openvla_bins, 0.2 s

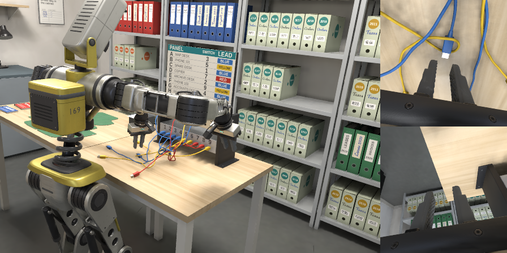R 161 82 1323, 27 73 63, -76 -24 60, 29. L -258 94 1625, -17 87 46, -84 11 -54, 22. Base. Camera 647, 7 -95 -30

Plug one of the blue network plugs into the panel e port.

128 128 128 128 128 128 67 126 140 133 128 128 128 51 128 128 128
